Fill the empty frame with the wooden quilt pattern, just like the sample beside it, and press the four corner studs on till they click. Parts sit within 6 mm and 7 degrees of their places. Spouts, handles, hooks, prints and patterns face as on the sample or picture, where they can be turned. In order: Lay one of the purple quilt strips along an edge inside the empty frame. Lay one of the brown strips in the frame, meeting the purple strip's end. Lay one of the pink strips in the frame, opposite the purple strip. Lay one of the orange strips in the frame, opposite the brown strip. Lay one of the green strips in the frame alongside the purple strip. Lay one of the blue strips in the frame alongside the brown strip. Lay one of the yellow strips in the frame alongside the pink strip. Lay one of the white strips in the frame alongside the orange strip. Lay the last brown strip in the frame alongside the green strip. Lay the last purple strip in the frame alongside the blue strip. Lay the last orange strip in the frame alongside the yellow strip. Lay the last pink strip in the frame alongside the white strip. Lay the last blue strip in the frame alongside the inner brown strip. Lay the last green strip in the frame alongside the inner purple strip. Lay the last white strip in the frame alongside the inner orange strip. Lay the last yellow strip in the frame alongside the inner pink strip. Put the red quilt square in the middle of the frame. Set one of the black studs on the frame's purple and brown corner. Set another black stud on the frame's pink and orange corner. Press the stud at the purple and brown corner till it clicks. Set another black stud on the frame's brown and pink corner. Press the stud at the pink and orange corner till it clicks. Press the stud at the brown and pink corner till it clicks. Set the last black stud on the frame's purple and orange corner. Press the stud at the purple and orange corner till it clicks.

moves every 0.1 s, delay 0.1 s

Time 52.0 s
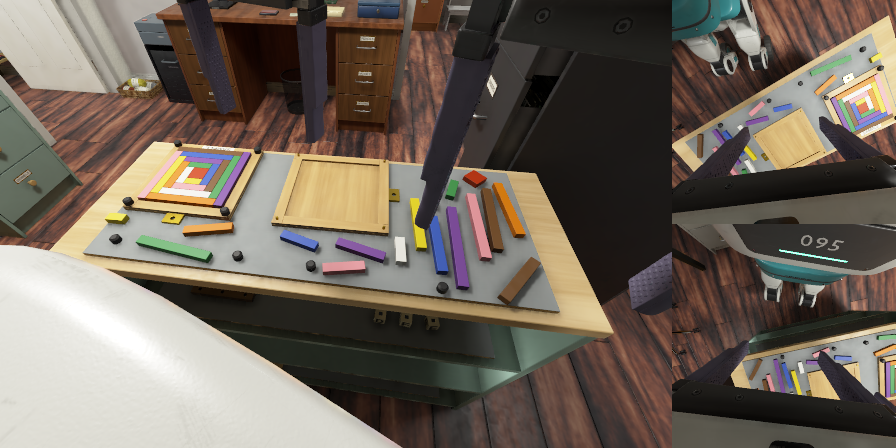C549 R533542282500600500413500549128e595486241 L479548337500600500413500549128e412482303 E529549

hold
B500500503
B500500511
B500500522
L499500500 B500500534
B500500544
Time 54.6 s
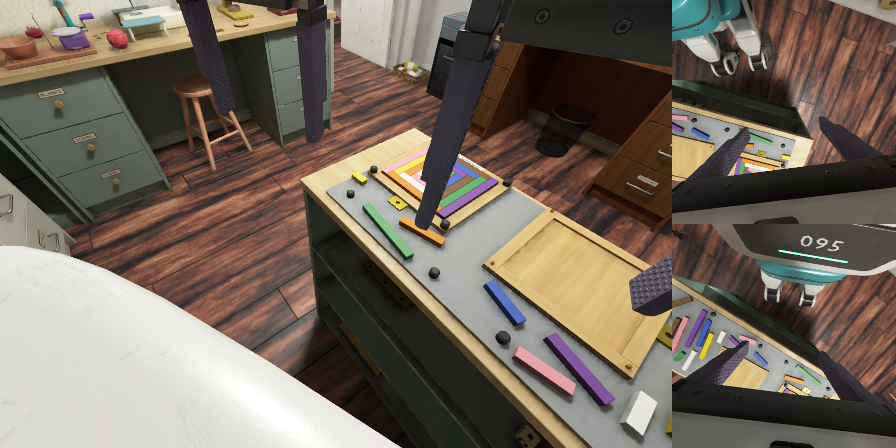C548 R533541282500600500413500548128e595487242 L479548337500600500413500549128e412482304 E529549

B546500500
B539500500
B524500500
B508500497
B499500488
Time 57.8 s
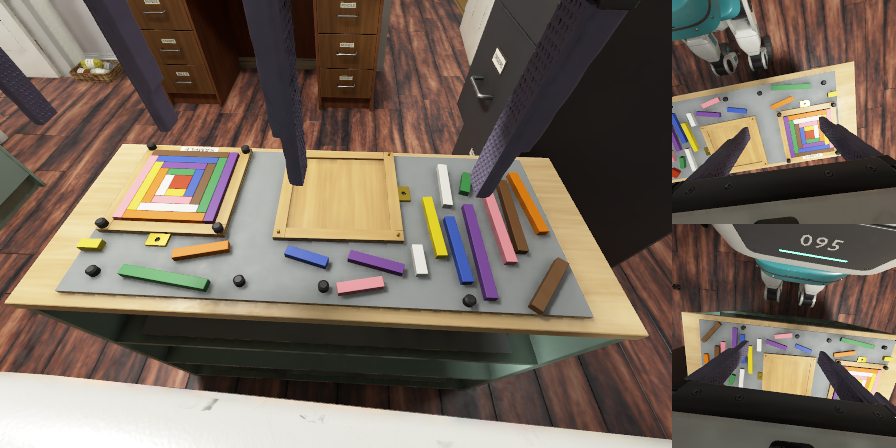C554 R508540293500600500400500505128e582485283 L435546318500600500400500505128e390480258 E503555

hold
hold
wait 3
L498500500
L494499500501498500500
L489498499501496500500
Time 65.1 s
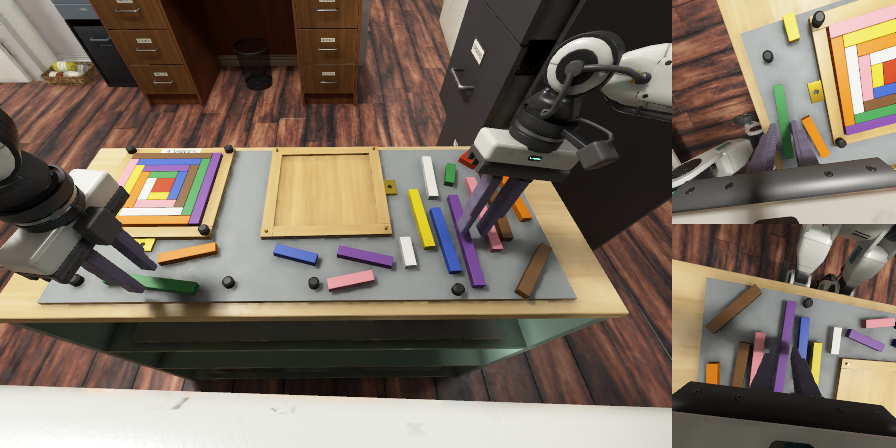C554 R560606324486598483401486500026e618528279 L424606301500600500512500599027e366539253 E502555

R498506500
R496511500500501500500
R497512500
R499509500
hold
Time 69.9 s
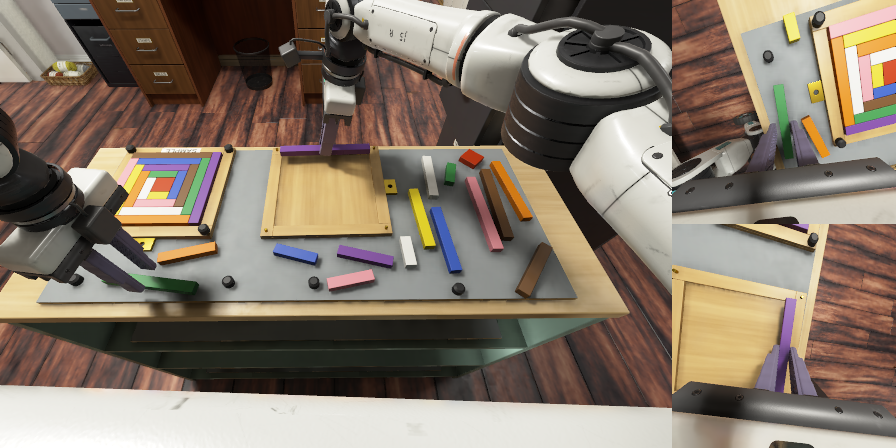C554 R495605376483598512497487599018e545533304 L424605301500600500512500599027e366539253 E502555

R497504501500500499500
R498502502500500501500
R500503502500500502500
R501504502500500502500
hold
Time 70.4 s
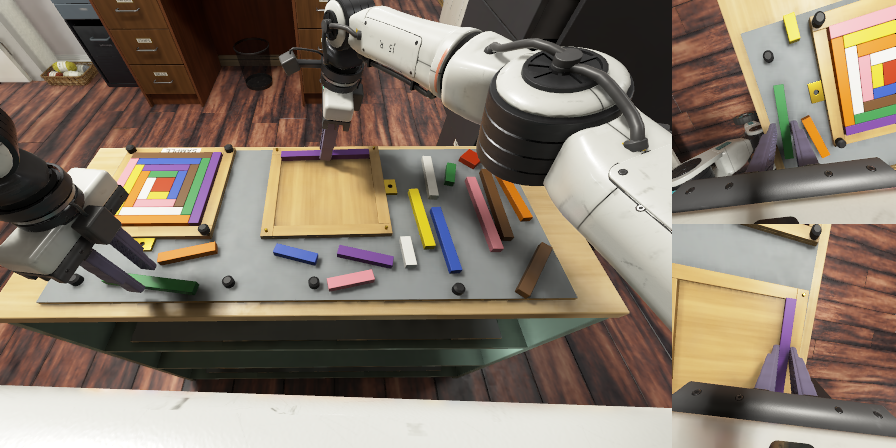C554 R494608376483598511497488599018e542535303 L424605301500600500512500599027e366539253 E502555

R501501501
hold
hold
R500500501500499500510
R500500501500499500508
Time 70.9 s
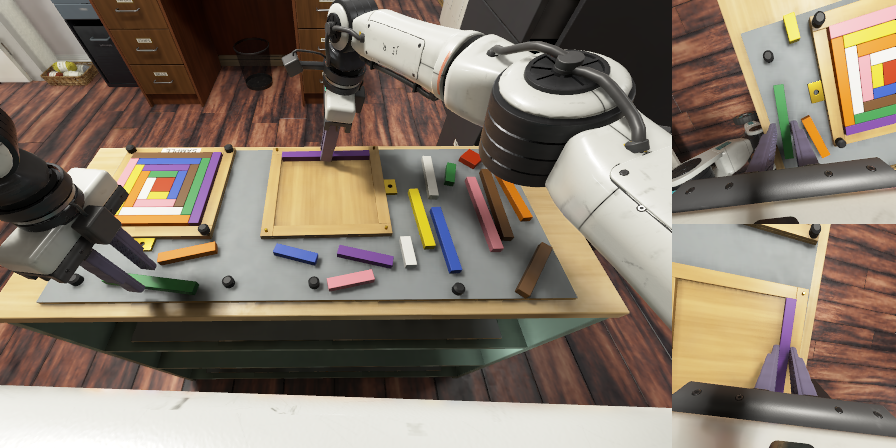C554 R494609376482598511498488599018e542536303 L424605301500600500512500599027e366539253 E502555

hold
hold
hold
hold
hold
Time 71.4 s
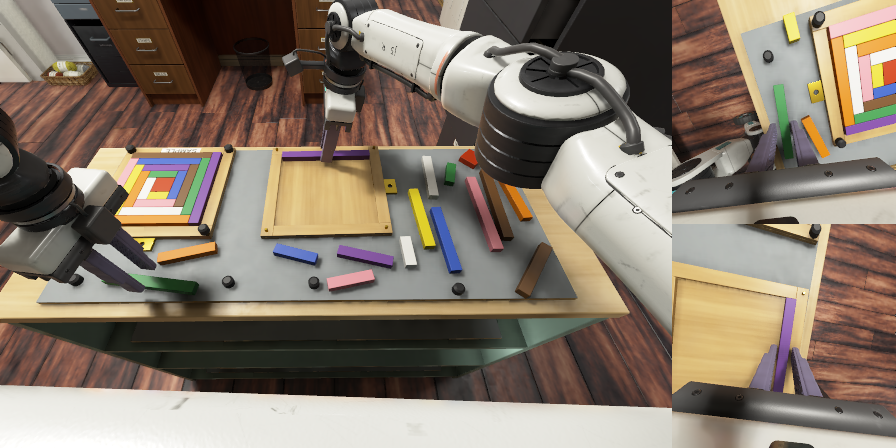C554 R494609377482598511497488599026e542536303 L424605301500600500512500599027e366539253 E502555

hold
R500496500
R501491500500501500500
R504486498499504500500
R510483496498507501500
R517485493497511502500
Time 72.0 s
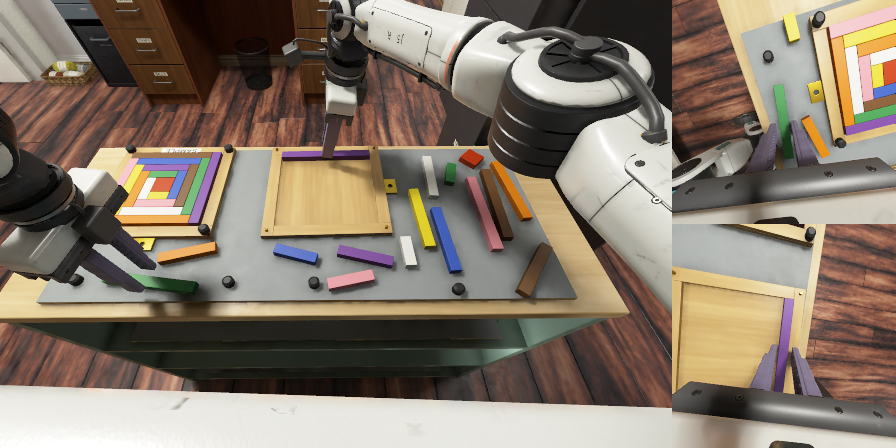C554 R496603376483598511503489599026e547532304 L424605301500600500512500599027e366539253 E502555

R524488491496516502500
R530493489496518502500
R533497488495517503500e544487498
R535499487495517503500
R535500486495517502500
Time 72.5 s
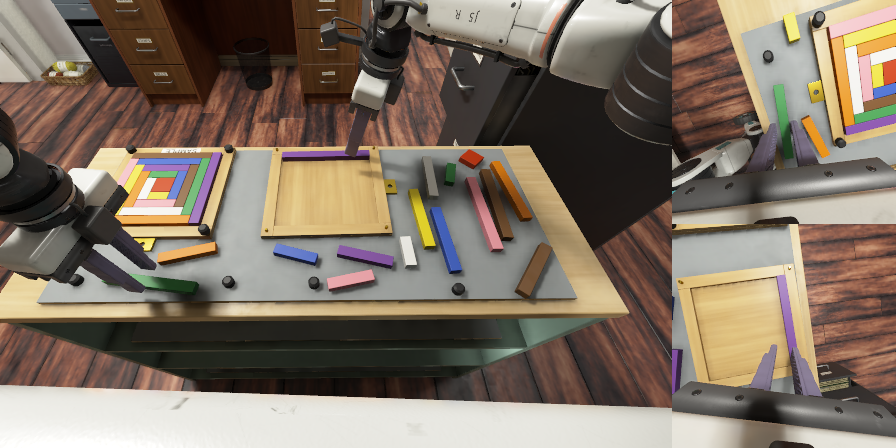C554 R513600370481598509534497594026e571525304 L424606301500600500512500599027e366539253 E502555

R535500486495518502500
R535500487495518502500
R535500487495517501500
R535500487495517501500
R535500487495517502500
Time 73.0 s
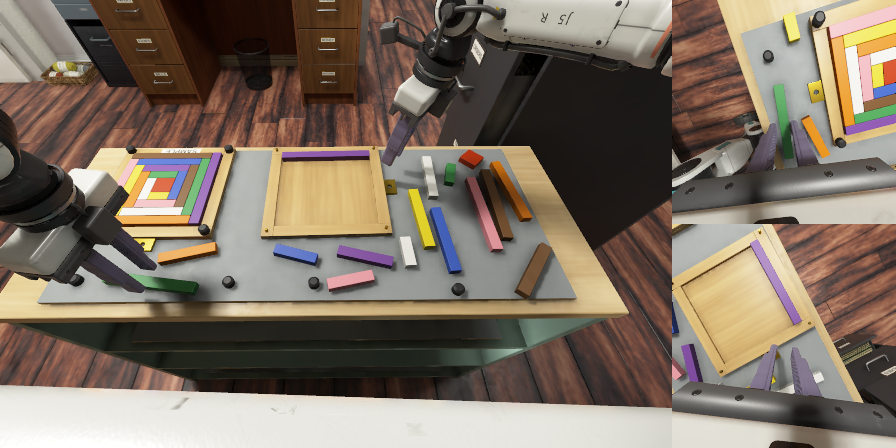C554 R532600363481598508563506577026e590522299 L424606301501600500512500599027e366539253 E502555

R535500487495517502500
R535500487494518501500
R534500487494518501500
R535500488495517501500
R535500487495517501500
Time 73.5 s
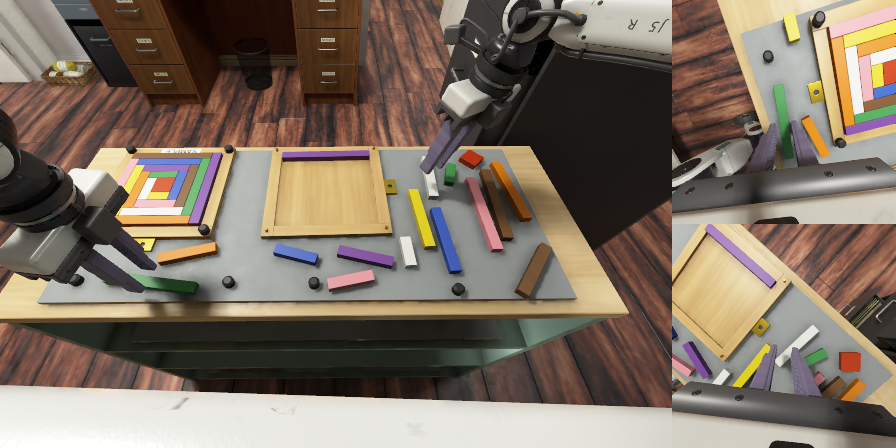C554 R551600356480598505585515551026e605521290 L424606301500600500512500599027e366539253 E502555

R535500487495517501500e521496483
R535500487495517501500
R535501487495518501500
R534503487495518500500
R531505489495517500500
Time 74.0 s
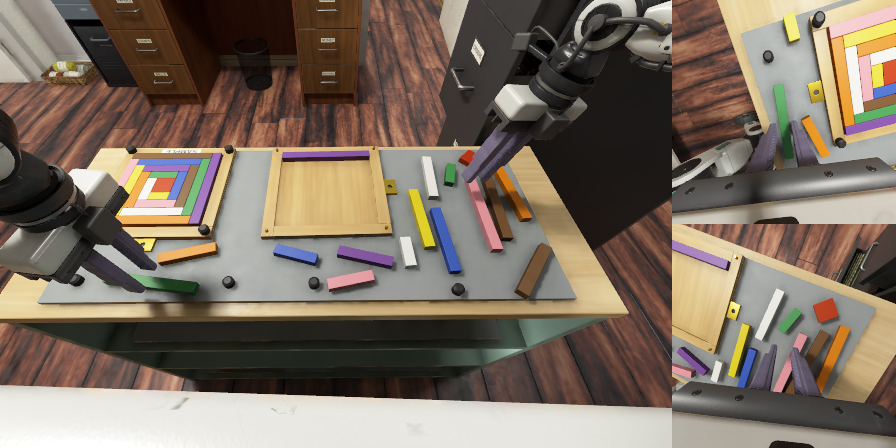C554 R570601349480598503596519519026e616520280 L424606301500600500512500599027e365539253 E502555

R527507491495516501500
R520510493496514501500
R513512495497511500500
R506508497498506499500
hold
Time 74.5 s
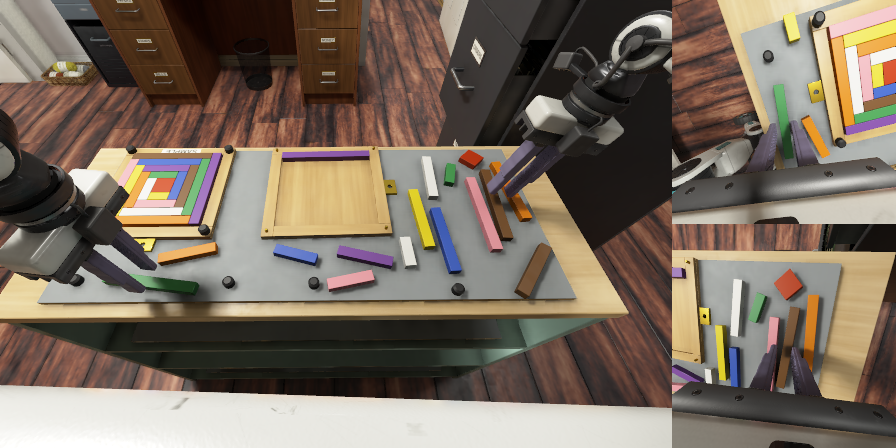C554 R580605345479598501598521495026e620523276 L424606301500600500512500599027e366539253 E502555

hold
R500500501500500500500
hold
R500504501
R500511502
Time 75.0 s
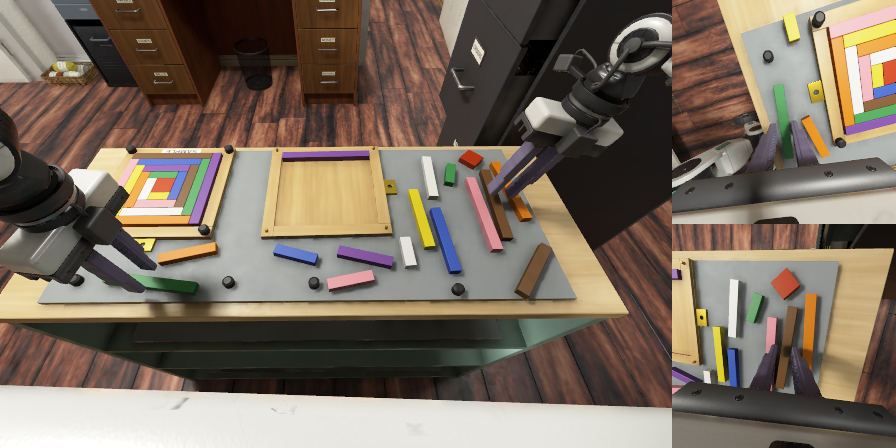C554 R580606345479598501598521495026e620523276 L424606301500600500512500599027e366539253 E502555

R500514503
R500511502
R500507500
hold
hold
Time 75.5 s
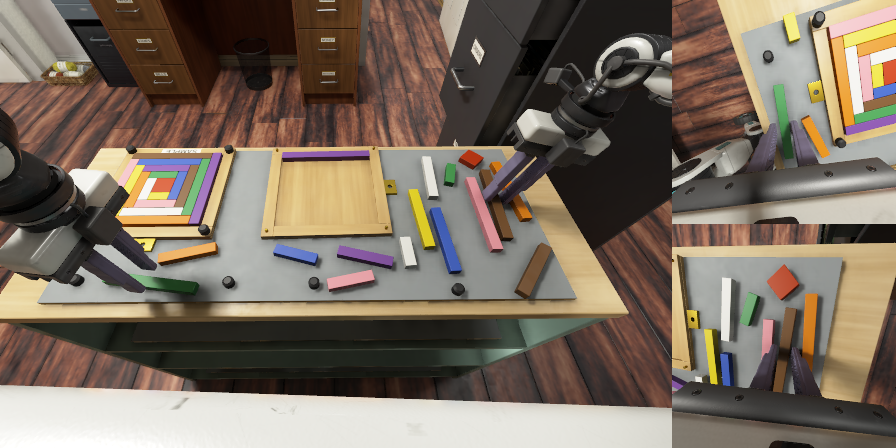C554 R580611346479598501598521495026e619525278 L424606301500600500512500599027e366539253 E502555

hold
R500500500500500500474
hold
hold
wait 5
R500490500
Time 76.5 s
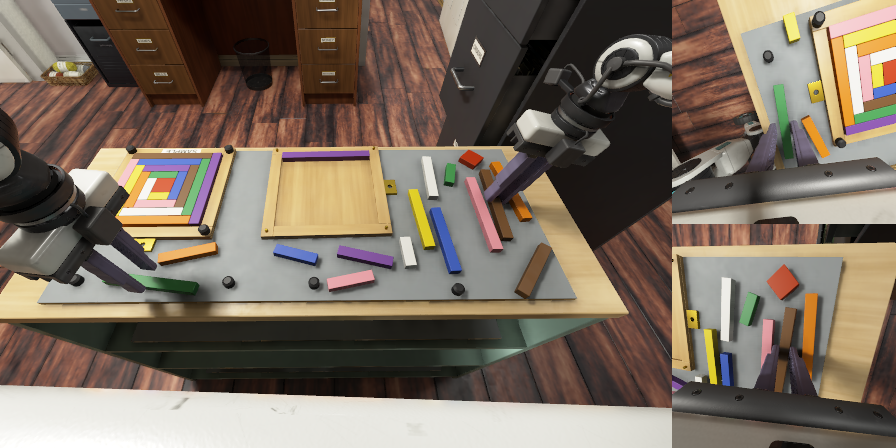C554 R580611346480598501598521495019e620525278 L424606301500600500512500599027e366539253 E502555

R499479500
R493475501e497487501
R485478501
R474482502
R463487502500499500500
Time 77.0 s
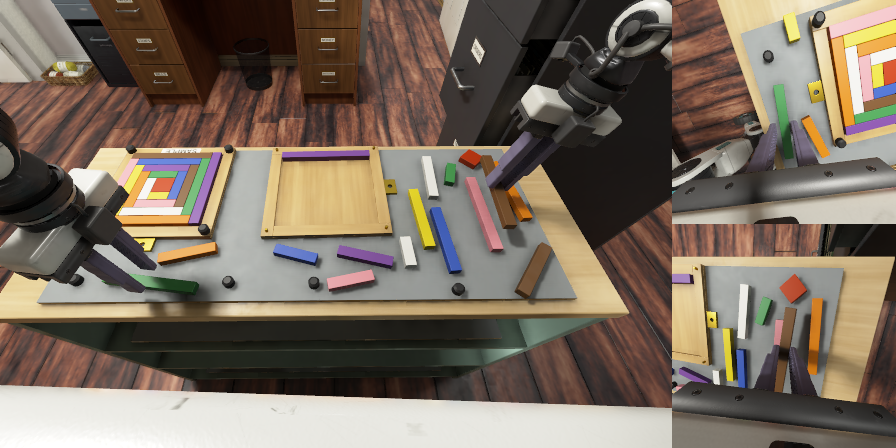C554 R573599347480598501598520495019e618519279 L424606301500600500512500599027e366539253 E502555

R454492503
R449496504500499501500
R447499503500498501500
R446500503e470493522
R446500504500499500500e467495522
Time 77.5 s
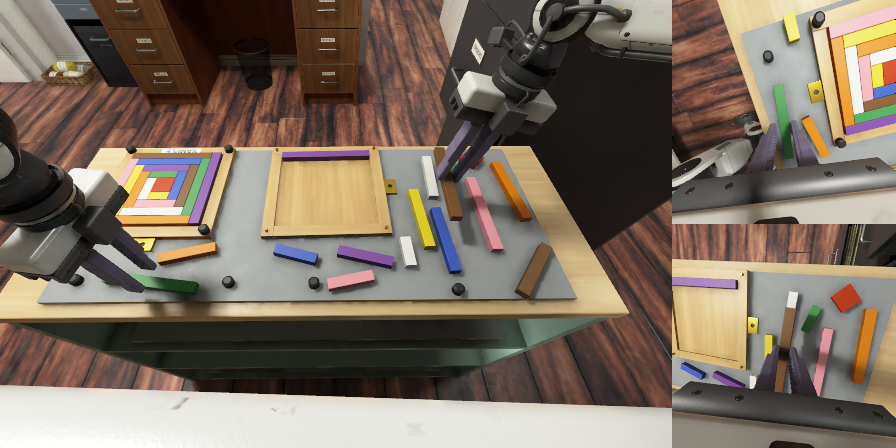C554 R546597348479598501598521498019e605516289 L424606301500600500512500599027e365539253 E502555

R447499504e466498521
R447500503500499501500e465499519
R447500504
R447500504501499500500
R447500504501499500500
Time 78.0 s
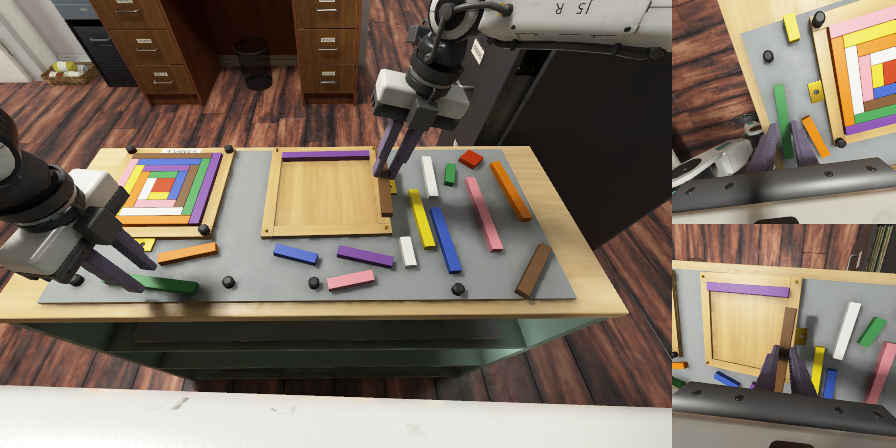C554 R517597350479598500598521499019e584516300 L424606301500600500512500599027e366539253 E502555

R447500504500499500500
R447500503500499500500
R446501503501499501500
R448503503501499501500
R453507504501499500500
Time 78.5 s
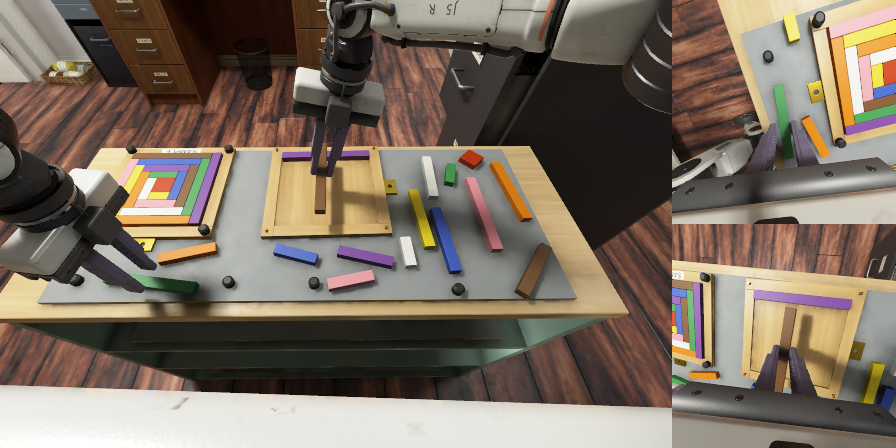C554 R488598352479598499598521501019e558520304 L424606301500600500512500599027e366539253 E502555

R459510503501498500500
R470513503
R481514502
R491510501
hold
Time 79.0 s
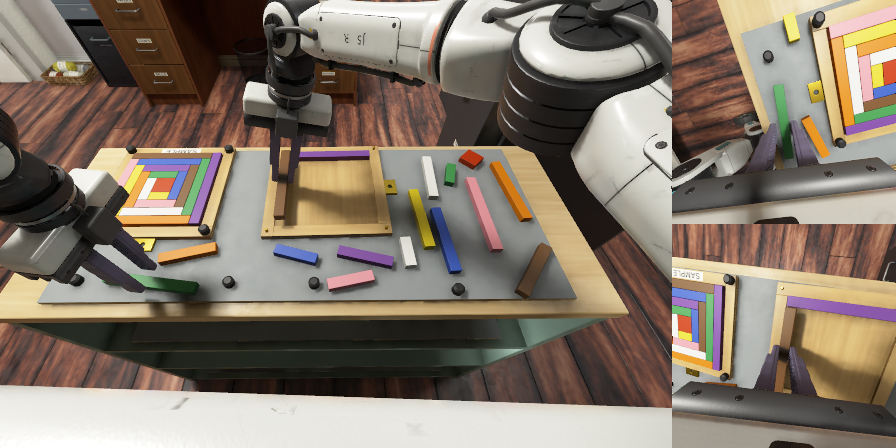C554 R473604353480598500598520503019e542527303 L424606301500600500512500599027e366539253 E502555

hold
hold
R501505499500500499500
R502510498500500498500
R501508500
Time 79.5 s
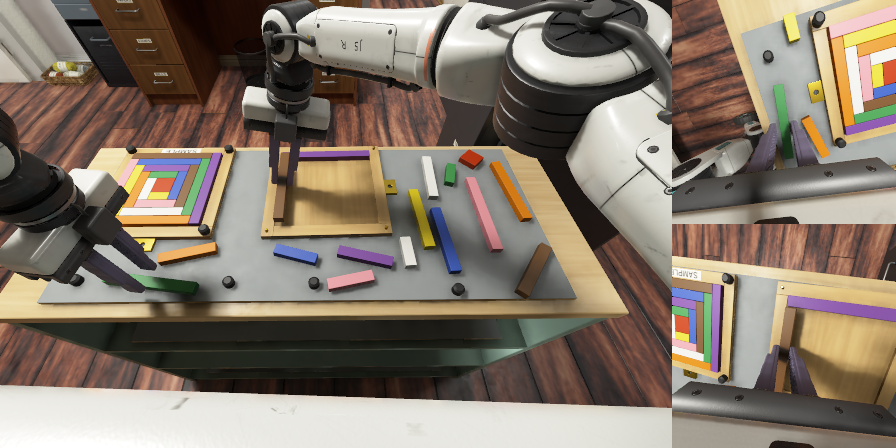C554 R474606353481598500598519503019e542528303 L424606301500600500512500599027e366539253 E502555

R500504503
R498503502
R497505500
R498505500
R500503500
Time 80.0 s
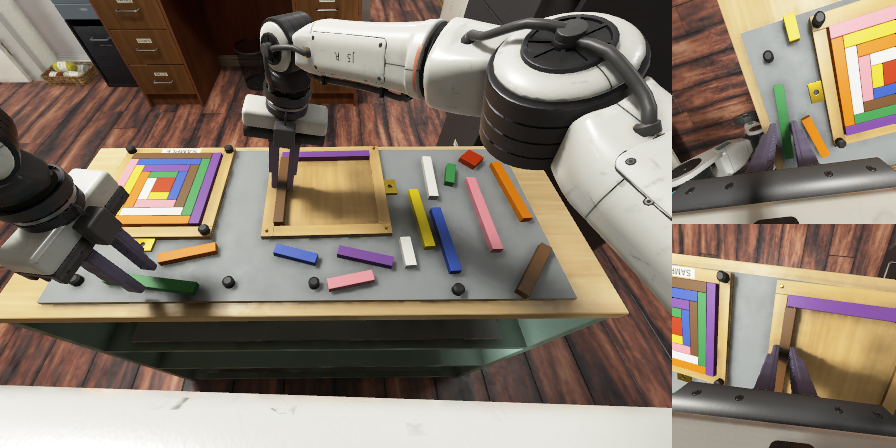C554 R473609353481598500598519503019e539530302 L424606301500600500512500599027e366539253 E502555

hold
R500501500
hold
hold
R500500500500500500510
R500500500500500500508
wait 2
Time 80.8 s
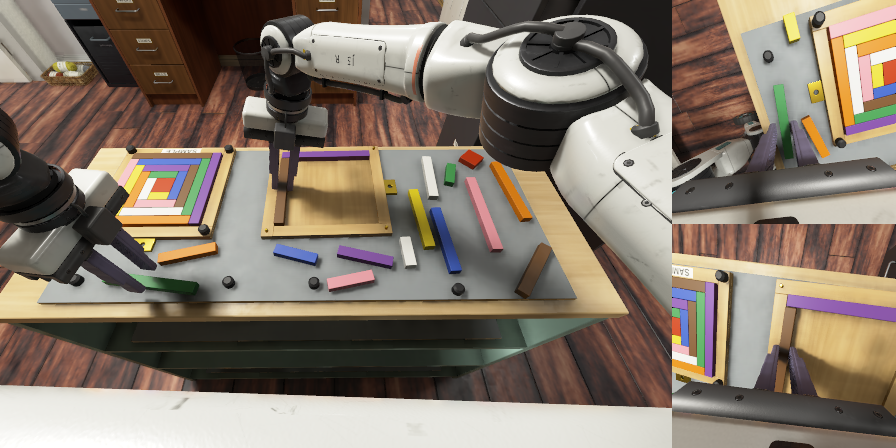C554 R473609353481598500598519503027e540530302 L424606301500600500512500599027e366539253 E502555

hold
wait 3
R500496500
R501490500
R507485499
R515482497500500499500
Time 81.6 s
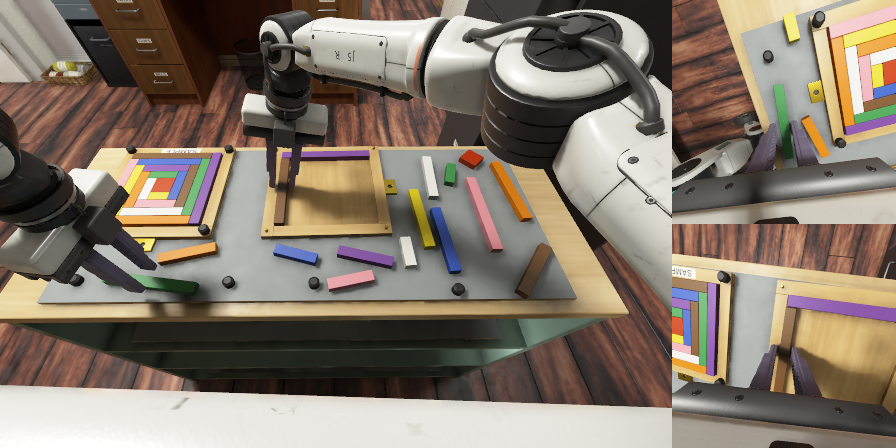C554 R473606353481598500598519503027e542528303 L424606301500600500512500599027e366539253 E502555

R527484496500500498500
R538489494499501497500
R548494493499501497500e544481501
R554497492500500497500
R556498491500500497500
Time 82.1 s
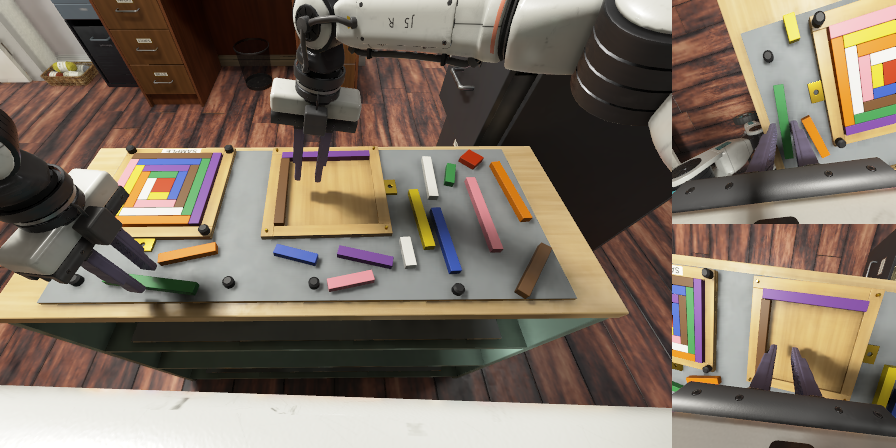C554 R493600350485599500599515502027e563518304 L424606301501600500512500599027e366539253 E502555

R556500491499500497500
R555500492499500497500
R556500492499500497500
R556500491499500497500
R555500491499500497500
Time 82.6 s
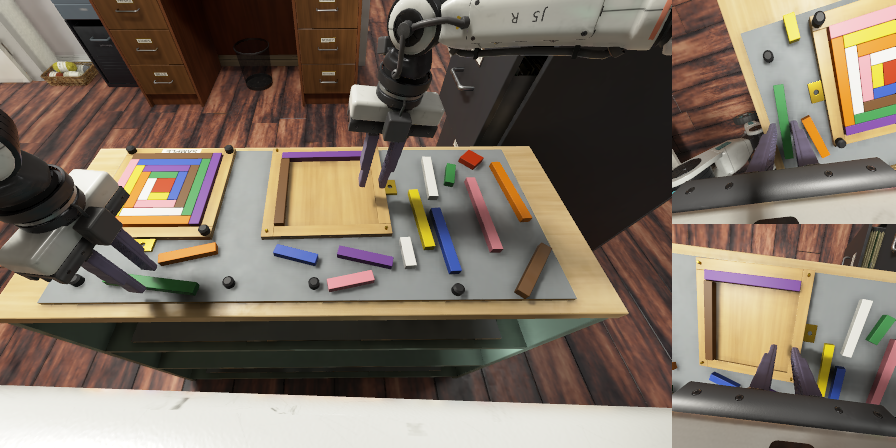C554 R523600346490599500599510502027e588514298 L424606301501600500512500599027e366539253 E502555

R555500492499501496500e535494481
R556500492500501496500e533495480
R556501491500500497500e533499479
R555503491499500497500e531500478
R550505493499500497500
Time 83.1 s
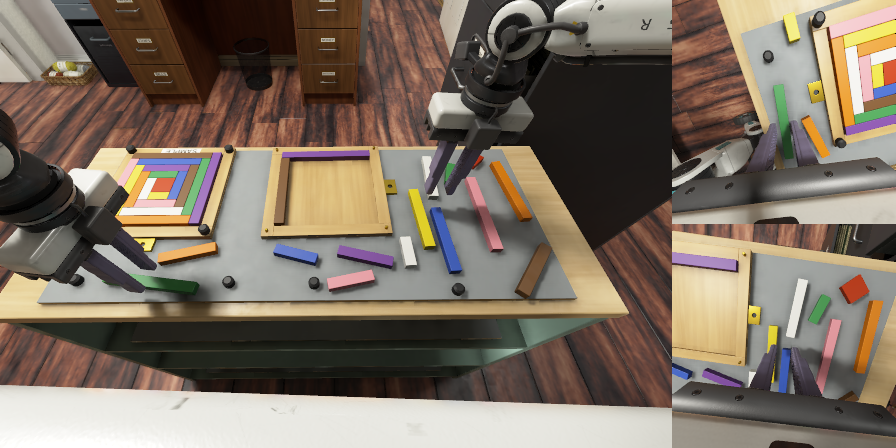C554 R554600341495600500600505501027e607512286 L424606301501600500512500599027e366539253 E502555

R542508494500500497500
R531510495500501497500
R521511497
R510507499500500498500
hold
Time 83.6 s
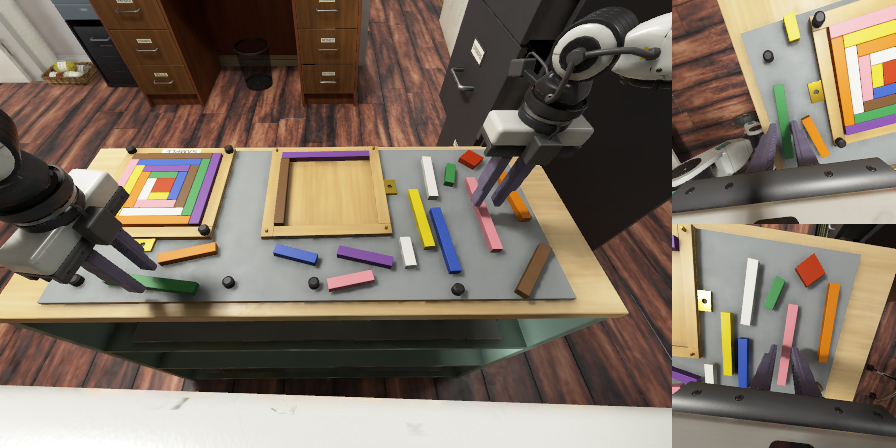C554 R572605338499600500600501500027e614515280 L424606301500600500512500599027e366539253 E502555

hold
hold
R499508500
R499514499
R499514499
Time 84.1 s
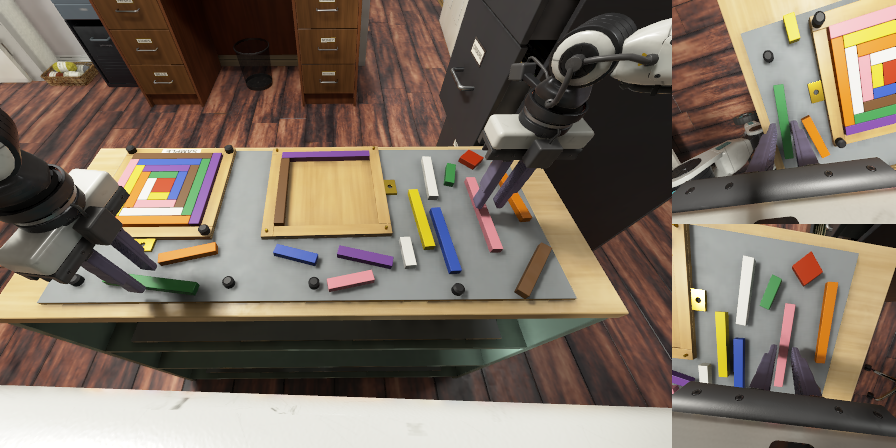C554 R571607338500600500600500501027e614516281 L424606301500600500512500599027e366539253 E502555

R500509500
R500505500
hold
hold
hold
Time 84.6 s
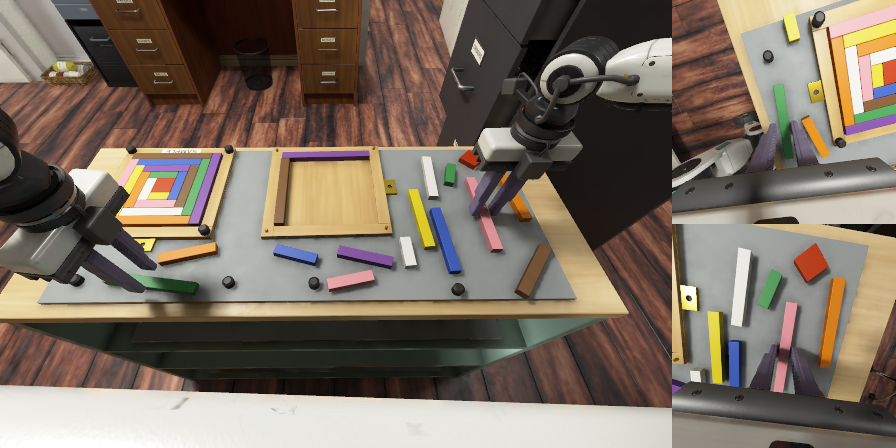C554 R571611338500600500600500501027e614517282 L424606301500600500512500599027e366539253 E502555

R500500500500500500473
hold
hold
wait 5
R500490500
R499480500500499500500
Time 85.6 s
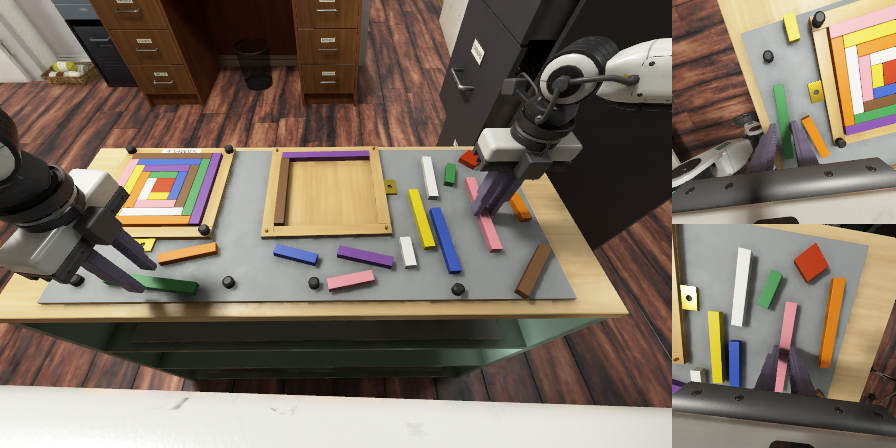C554 R571610338500600500600500501018e614516281 L424606301500600500512500599027e366539253 E502555

R496476500500496500500
R492478499499492500500
R484482499499487500500e492490504
R477487499500483500500e489491507
R472492498500482500500e487493509
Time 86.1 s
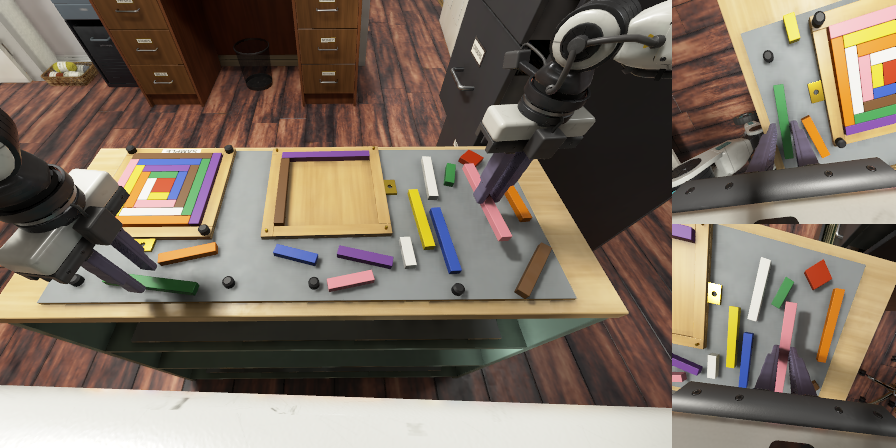C554 R566599338500600500599500516018e611511282 L424606301500600500512500599027e366539253 E502555

R468496497500481501500
R466498498500481501500
R467500497500481500500
R467500497500482500500
R467500498500482500500
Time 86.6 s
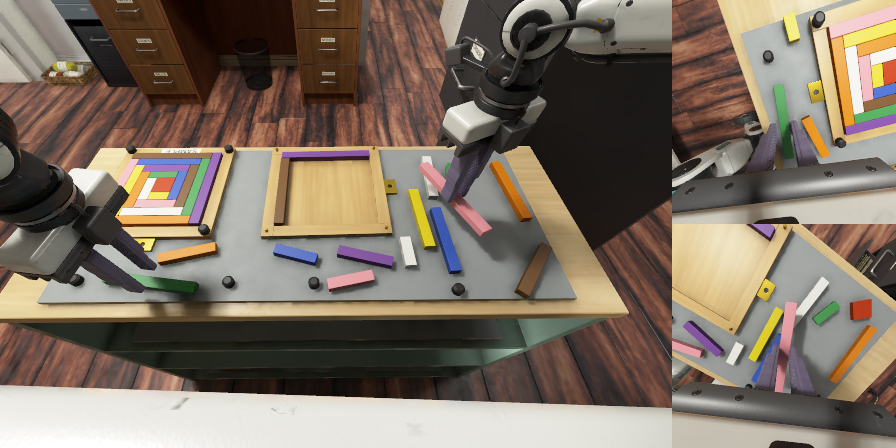C554 R549597336500600500587500550018e602510289 L424606301500600500512500599027e366539253 E502555

R467500498500481501500
R467500497500481501500
R467500498501481501500
R467500498501481500500
R467500498500482500500
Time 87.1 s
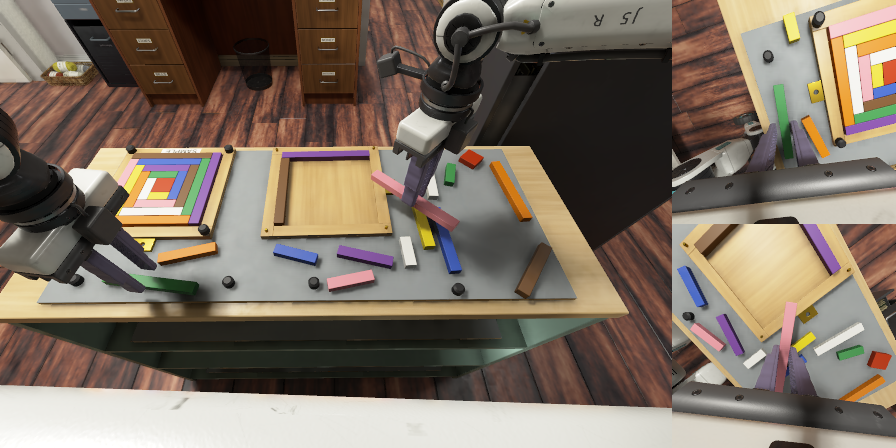C554 R531597335500600500564500577018e591511296 L424606301500600500512500599027e366539253 E502555

R467500498500482500500e474500510
R467500498500481501500e474500509
R467500497500481501500
R467501497500482500500
R468503498501482500500
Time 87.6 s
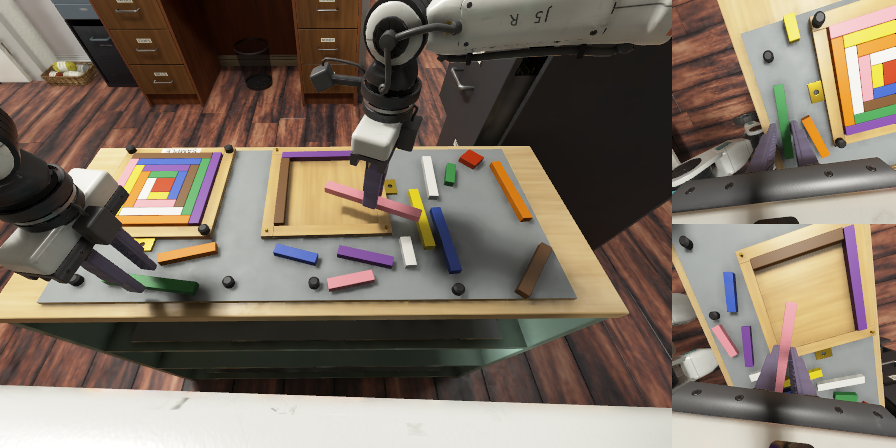C554 R512597334500600500533500594018e576512301 L424606301500600500512500599027e366539253 E502555

R471506498501481500500
R475510498500481501500
R481514499500484501500
R488515499501489500500
R494510499501494500500
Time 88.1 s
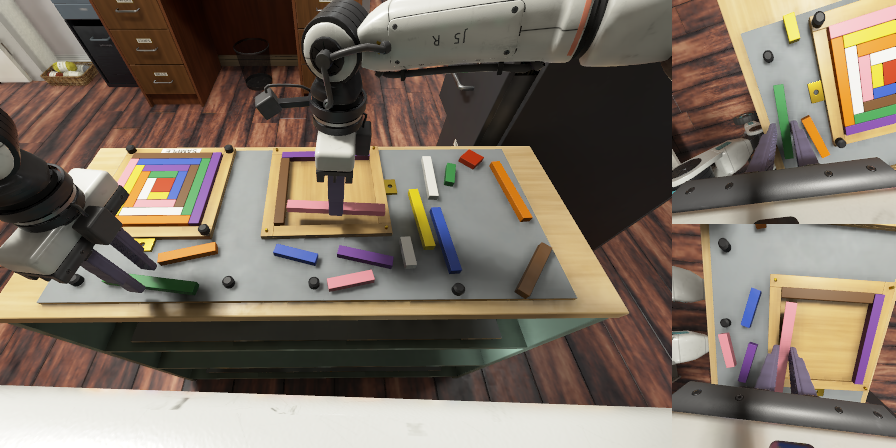C554 R499603333499600500501500600018e566517304 L424606301500600500512500599027e366539253 E502555

hold
hold
hold
R502505501499500500500
R503509502499499500500
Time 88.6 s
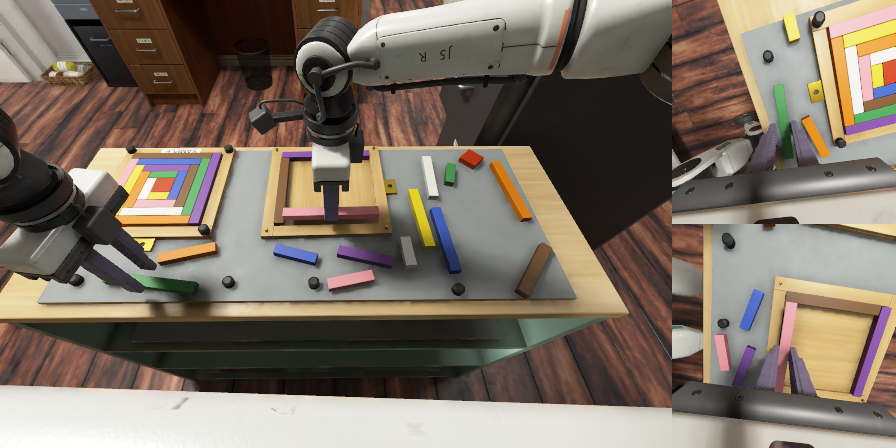C554 R498604333499600501497499600018e566518304 L424606301500600500512500599027e366539253 E502555

R501507502
R498503500
R497504498
R499506497
R501505498
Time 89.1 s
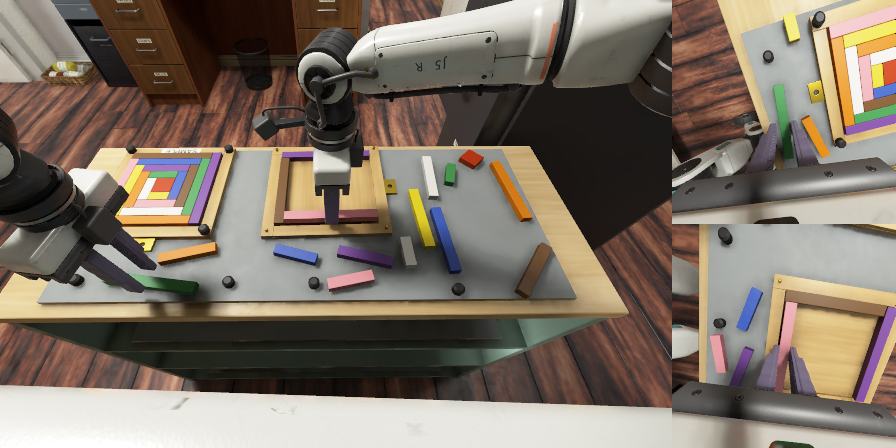C554 R498608333499600500497500600018e565520304 L424606301500600500512500599027e366539253 E502555

R501503499
hold
hold
R500500500500500500510
R500500500500500500508
hold
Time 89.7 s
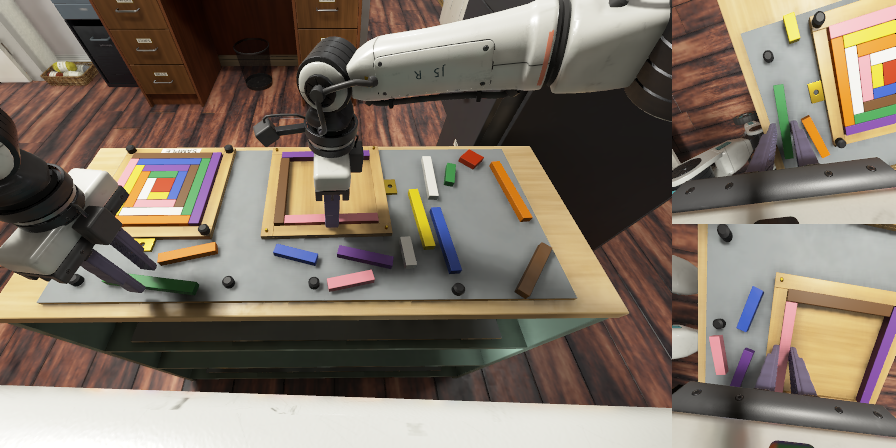C554 R498609332499600500497500600018e565521304 L424606301500600500512500599027e366539253 E502555

hold
hold
hold
R500496500
R501490500500501500500
R506485501500504500500
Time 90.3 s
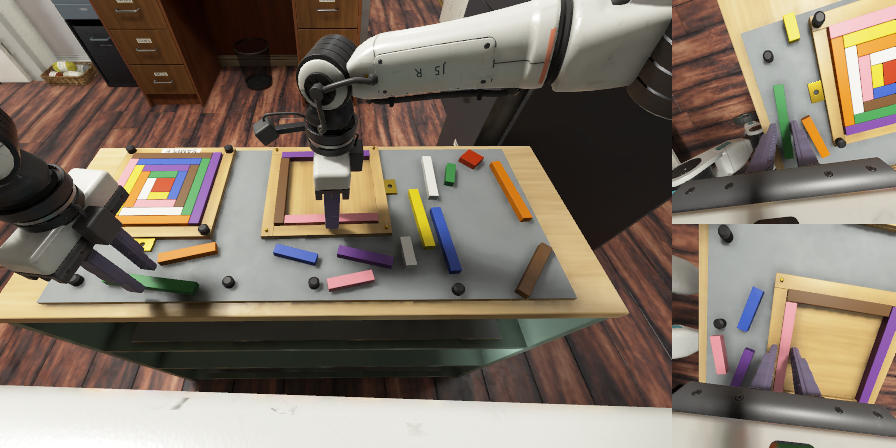C554 R498607332499600500497500600026e566520304 L424606301500600500512500599027e366539253 E502555

R512483503500507500500
R520484505500512500500
R528489506500516500500
R535493508500518500500
R539497508499518500500e528493492
